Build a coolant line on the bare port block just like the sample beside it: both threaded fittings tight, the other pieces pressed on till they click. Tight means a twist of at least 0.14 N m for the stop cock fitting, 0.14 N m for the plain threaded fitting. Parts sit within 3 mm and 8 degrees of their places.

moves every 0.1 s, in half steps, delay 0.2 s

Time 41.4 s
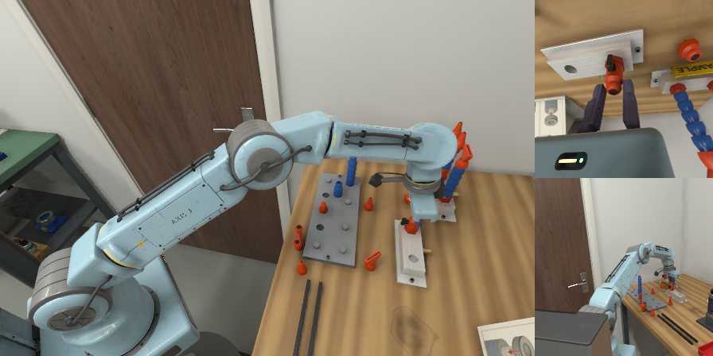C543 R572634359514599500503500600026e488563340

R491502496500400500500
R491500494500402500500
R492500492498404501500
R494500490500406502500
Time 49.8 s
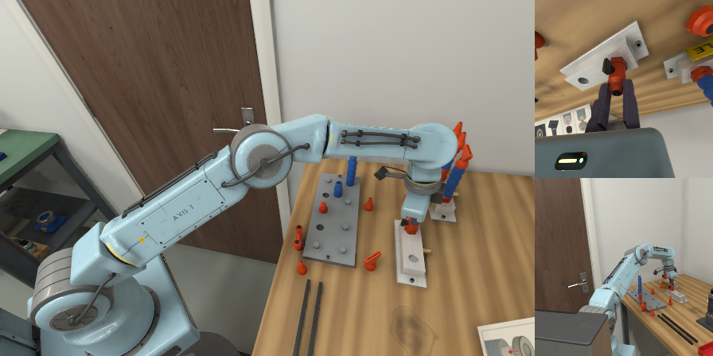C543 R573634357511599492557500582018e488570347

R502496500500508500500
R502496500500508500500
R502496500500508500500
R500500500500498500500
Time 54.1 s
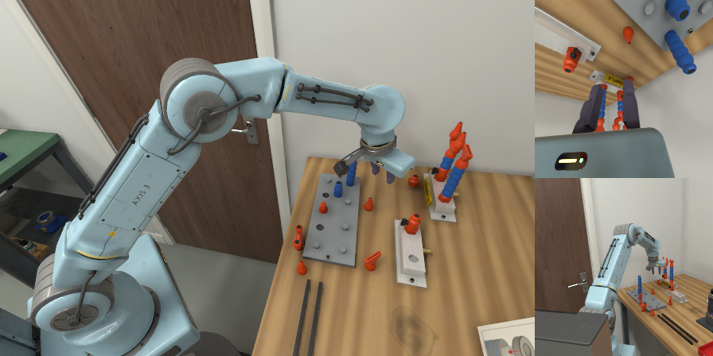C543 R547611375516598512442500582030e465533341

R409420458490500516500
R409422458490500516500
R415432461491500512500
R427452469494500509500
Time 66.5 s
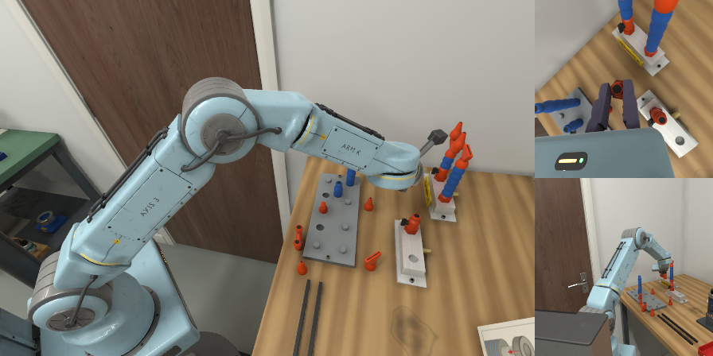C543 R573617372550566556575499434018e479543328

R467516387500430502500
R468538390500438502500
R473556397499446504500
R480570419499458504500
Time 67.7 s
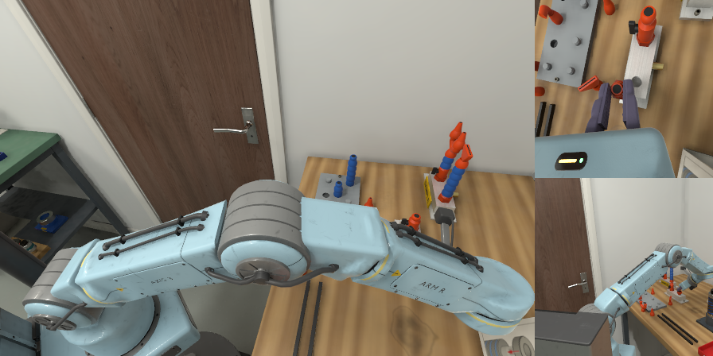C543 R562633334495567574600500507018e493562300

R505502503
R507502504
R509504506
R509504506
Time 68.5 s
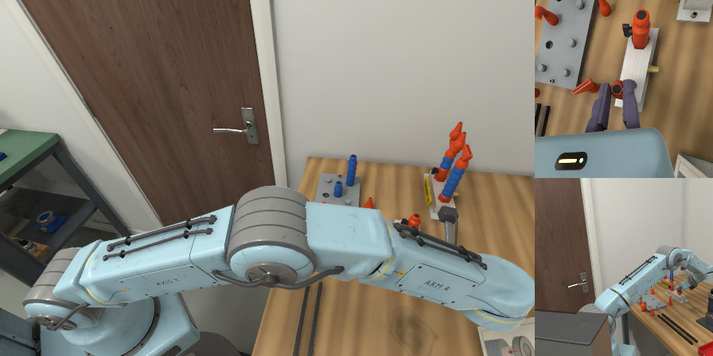C543 R565634336494567574600500508018e494566301

R509506506
R509506504
R507508504
R505508503
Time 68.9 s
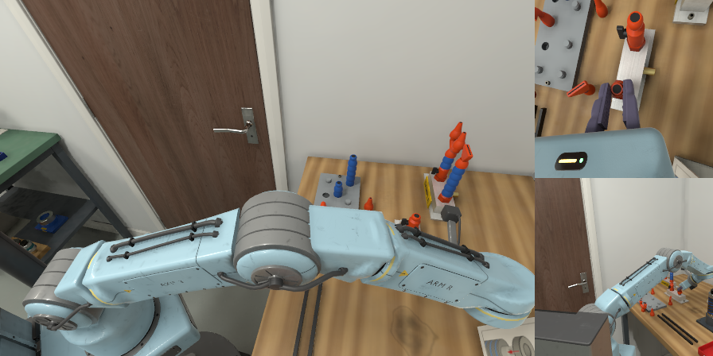C543 R567635337494567574600500508018e496568302

R505508503
R504508501
R502506500
R500504500
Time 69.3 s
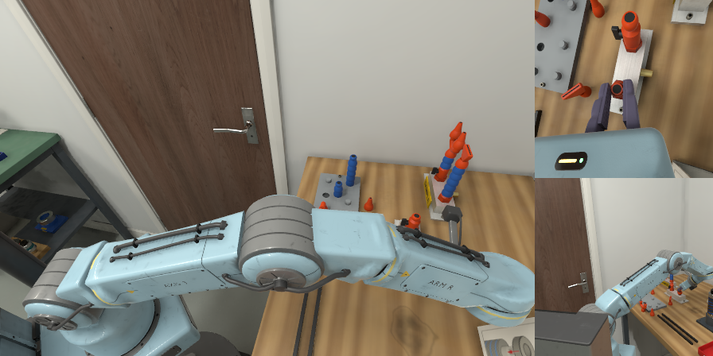C543 R568637338494567574600500508018e496571302

R500506500
R500508500
R500500500
hold
hold
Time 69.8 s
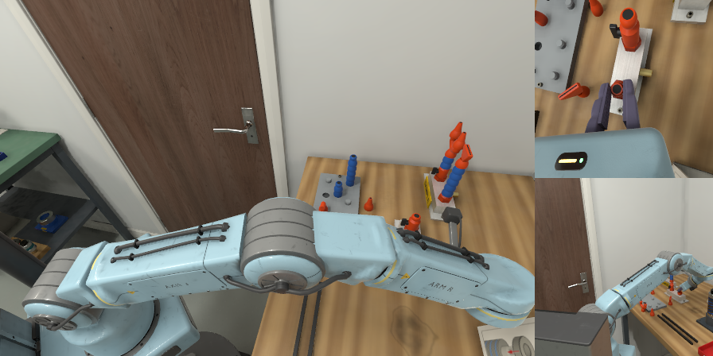C543 R568637338494566574600500508018e497571302

hold
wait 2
R502500500500516500500
R502500500500532500500
R502500499500550500500
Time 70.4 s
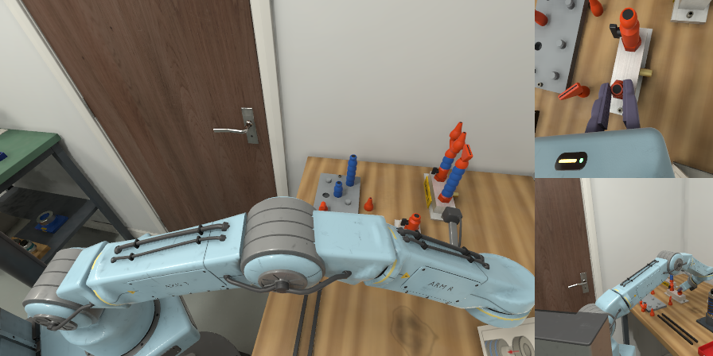C543 R568637338495567574600500507018e496569302

R502500499500564502500
R503498497500574502500e461426544
R503498497500582500500
R503498497500584500500
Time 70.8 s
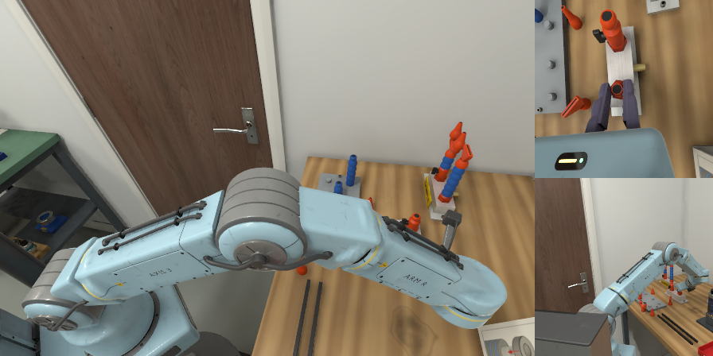C543 R569637337526567570594499465018e489554307

R501498496502572500500
R500498498504560501500
R500498498502556500500e479480563
R500496500502550500500
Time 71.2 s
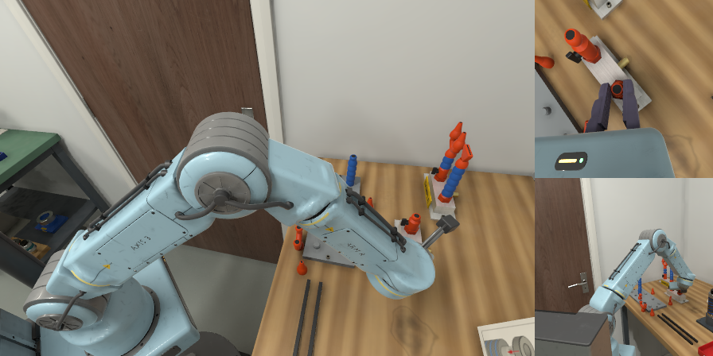C543 R568637335560567544560498420018e482544316

R500494500502542500500
R501492502502528500500
hold
R503492503502502499500
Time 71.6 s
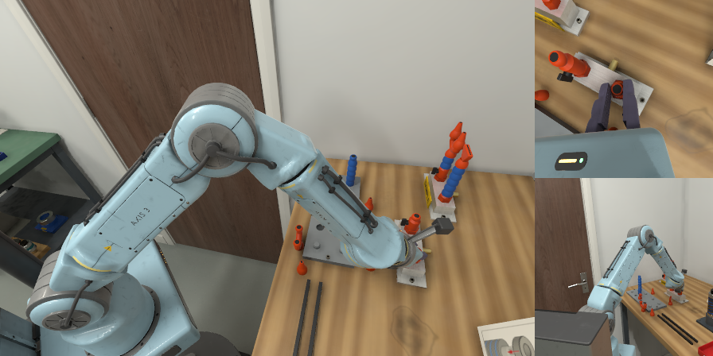C543 R568638334571567520529499404018e478542330

hold
hold
R502494500502500499510
R502498500502498499508
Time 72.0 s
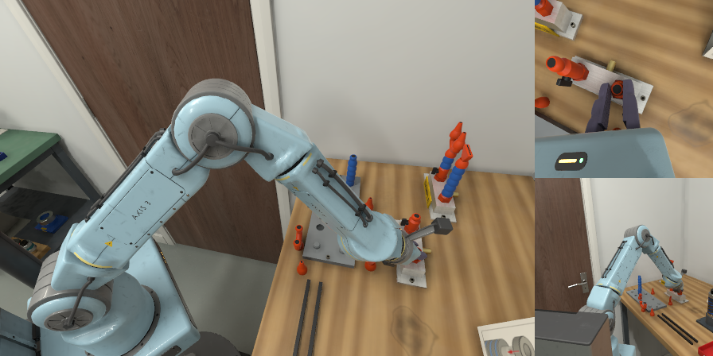C543 R568638334571568518526499403018e478542331

R504498499502486499500
R505504497502474500500
R504502499502462500500e517506436
R505500503500454500500e519512447
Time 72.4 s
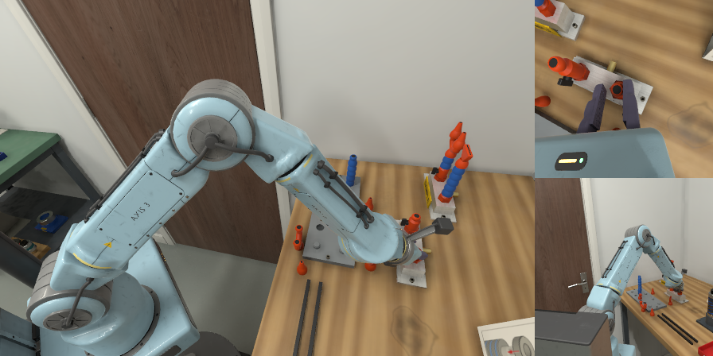C543 R568637334570567524533499406026e479542325

R505500505500448502500e520522468
R504502507499438504500e526534484
R502504509497426505500
R500504508494422507500
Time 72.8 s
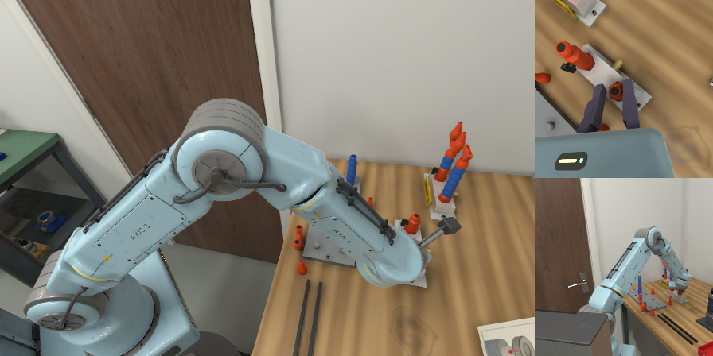C543 R569637335557567547564499423026e484547317

R501504506492418506500
R498502510488418506500
R498504510485426505500
R498504508483430502500
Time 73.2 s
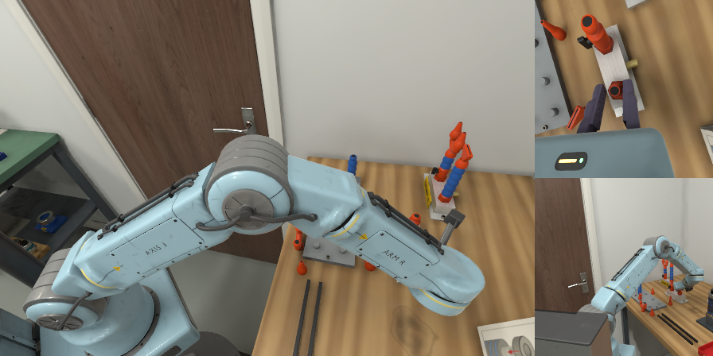C543 R570637337519572567596500472026e492560311

R497504505482434500500
R497502505481436495500
R494502509479434493500
R494504507474428488500
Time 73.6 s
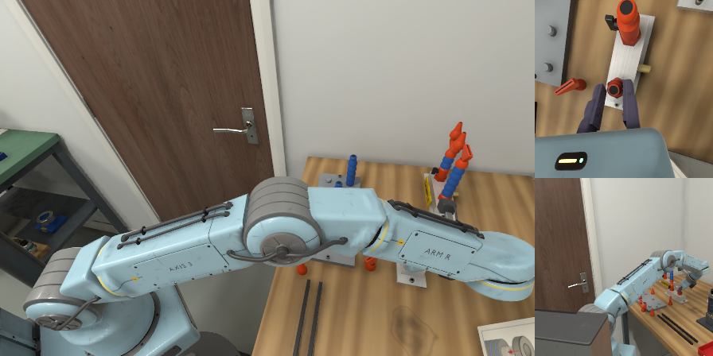C543 R569638338486581557597500524026e499577312

R495504505474428481500
R494500507472428477500
R495500505477438476500
R497500503486458482500
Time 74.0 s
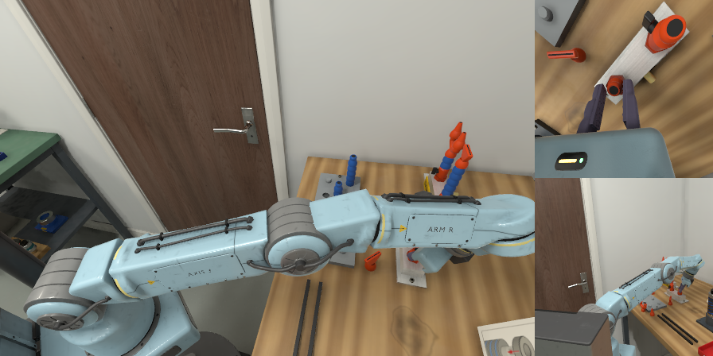C543 R568639339473592528571500571026e500587320

R498498500493476488500
R500500500496484489500
R500500502496484489500
R500498502494484490500
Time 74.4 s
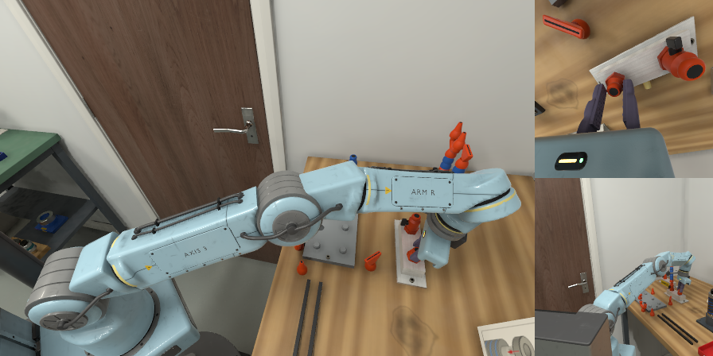C543 R567639339479597512548500588026e497578327

R500500500494484490500
R498498500496484489500
R498500500496484491500
R500500500496484491500
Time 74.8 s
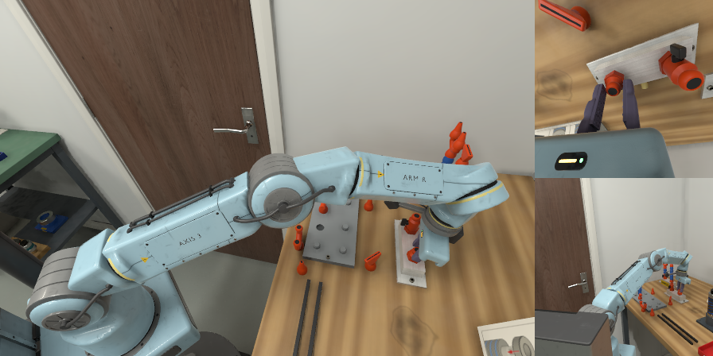C543 R567639339486599506536500593026e494572331

R500502500494482488500
R497498497496478483500
R497498495496478483474
R499500496498486491500
